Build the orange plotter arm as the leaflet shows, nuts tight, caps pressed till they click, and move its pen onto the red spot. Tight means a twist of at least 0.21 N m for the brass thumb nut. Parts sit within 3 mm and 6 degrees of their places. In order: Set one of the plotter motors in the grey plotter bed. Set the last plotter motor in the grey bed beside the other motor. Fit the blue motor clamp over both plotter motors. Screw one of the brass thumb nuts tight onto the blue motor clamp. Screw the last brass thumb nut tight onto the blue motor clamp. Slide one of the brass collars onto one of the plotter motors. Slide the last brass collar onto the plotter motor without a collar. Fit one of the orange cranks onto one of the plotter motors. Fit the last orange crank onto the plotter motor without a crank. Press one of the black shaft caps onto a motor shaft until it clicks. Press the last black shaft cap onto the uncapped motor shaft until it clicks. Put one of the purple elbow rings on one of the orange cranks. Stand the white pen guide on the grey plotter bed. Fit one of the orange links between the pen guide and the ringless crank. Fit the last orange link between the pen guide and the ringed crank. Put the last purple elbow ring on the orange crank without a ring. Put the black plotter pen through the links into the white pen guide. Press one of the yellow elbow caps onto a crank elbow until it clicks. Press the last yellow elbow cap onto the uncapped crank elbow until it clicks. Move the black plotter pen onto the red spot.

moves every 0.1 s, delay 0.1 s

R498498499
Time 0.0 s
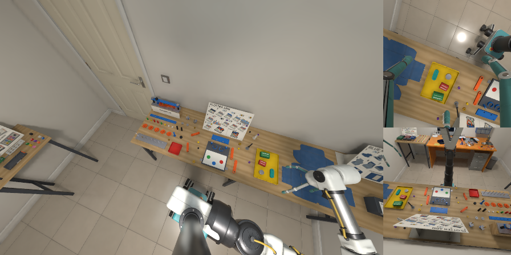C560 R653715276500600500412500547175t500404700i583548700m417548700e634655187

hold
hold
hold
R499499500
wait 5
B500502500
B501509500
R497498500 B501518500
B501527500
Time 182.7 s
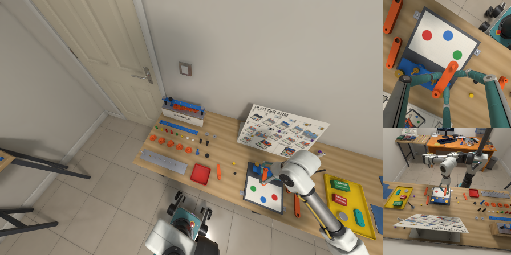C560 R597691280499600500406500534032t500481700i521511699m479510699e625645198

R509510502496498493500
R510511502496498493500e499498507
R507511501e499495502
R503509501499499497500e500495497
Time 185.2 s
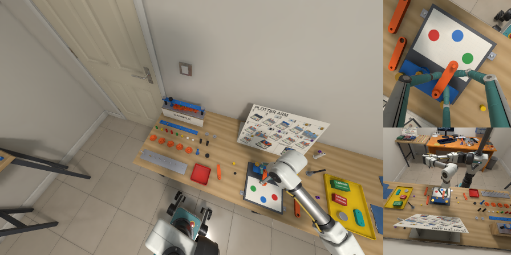C560 R602701281509599495405510531032t500481701i521510699m479510698e625646200

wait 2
R498501499
R498503499
R498506499
R499508499
R499509500
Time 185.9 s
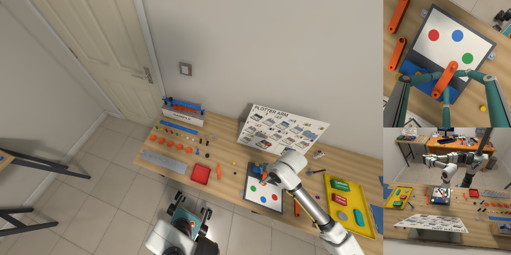C560 R603702281509599495405510531032t500481701i521510699m479510698e626646199

R499499500500500500500
hold
hold
hold
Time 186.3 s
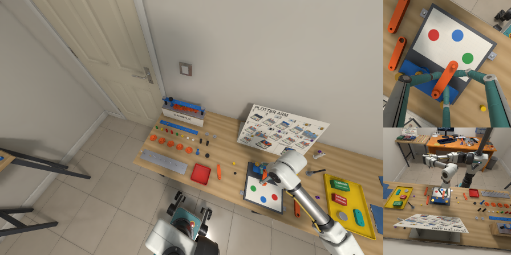C560 R603702281509599495406510531032t500480701i521510699m479510698e626646200

hold
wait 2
R498488500500500501500
R497478500500500502500
R494471502502501506500
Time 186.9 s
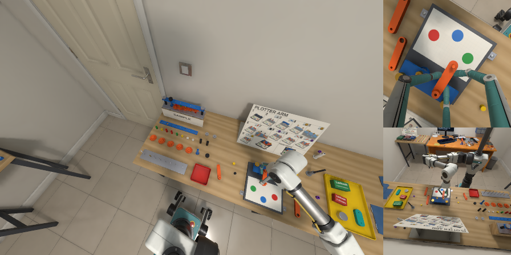C560 R602701281509600495406510531032t500480701i521510699m479510699e625646199

R491473503504502509500
R492481502504502508500
R495490501503502505500
hold
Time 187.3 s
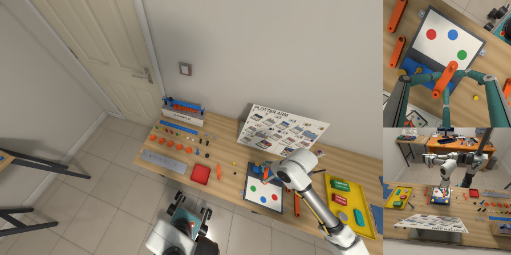C560 R600693282501600498406502533032t500480701i521510699m479510699e625644198

hold
hold
R502504499496498496500
R505509498492497493500
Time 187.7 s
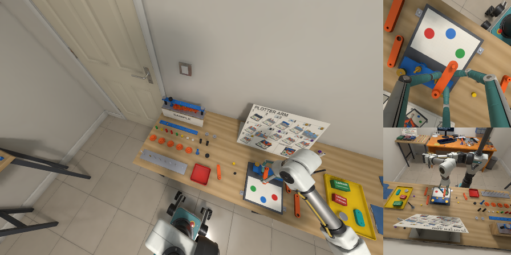C560 R599692282499600500406500534032t500480701i521510699m479510699e625644198

R505513498492497493500
R503513498
R501509498
hold
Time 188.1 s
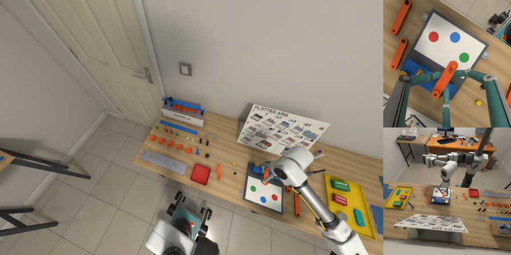C560 R602696281506600492405508531032t500480701i521510699m479510699e625644201

hold
hold
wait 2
R499501500
R499503500
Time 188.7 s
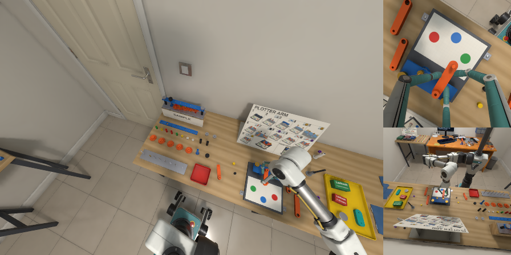C560 R602697281506599492405508531032t500480701i521510699m479510699e625645201

R499505500
R499505499
R499506499
R499506499
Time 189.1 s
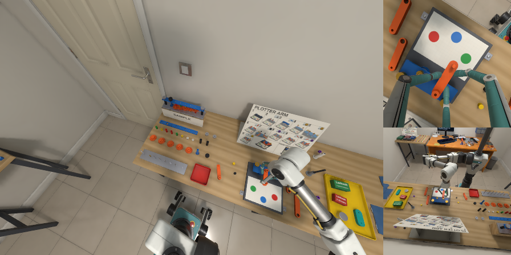C560 R602699281506600492405508531032t500480701i521510699m479510699e625646201

R499506500
R499505500
R499505500
R499505500
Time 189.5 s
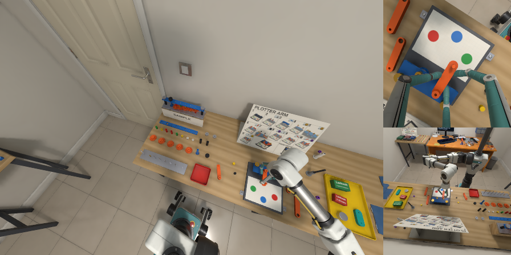C560 R602701281506599492405508531032t500480701i521510699m479510699e625647201

R498506500e500500498
R498506500
R499499500
hold
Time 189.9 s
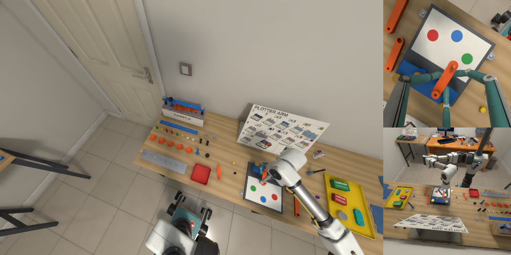C560 R603703282507599492405509531032t500480701i521510699m479509698e626647201

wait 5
R499501500
R498502500
R498504500
R499506500
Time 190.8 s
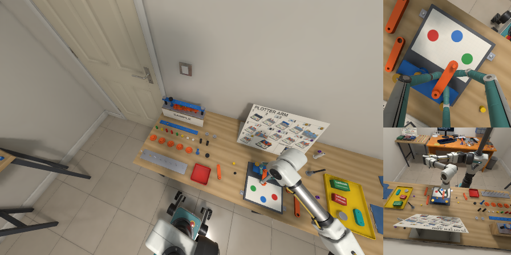C560 R603703282506599492405508531032t500480701i521510699m479509698e626646201

R499507500
R499508499
R499499500
hold
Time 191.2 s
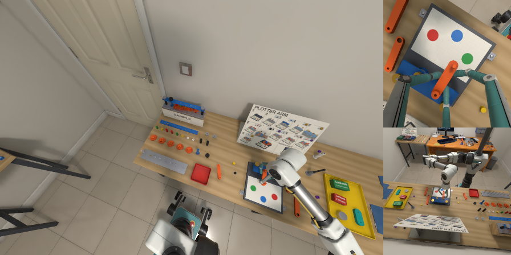C560 R603703282507599493405509531032t500480701i521510698m480509698e626647202

hold
hold
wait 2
R499488499
R498477500501500500500
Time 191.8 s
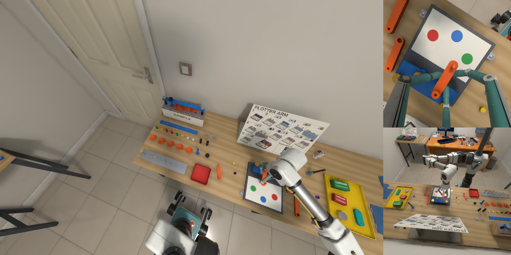C560 R603703282506599492405508531032t500480701i521510699m479509698e626647201

R494470501504501503500
R490471502508503506500
R491480502507503506500
R494488501505502504500
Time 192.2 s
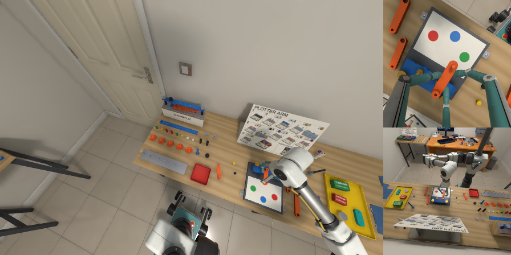C560 R601696282504600496405505532032t500480701i521510699m479510699e625645200

hold
hold
R498499500
R498499500
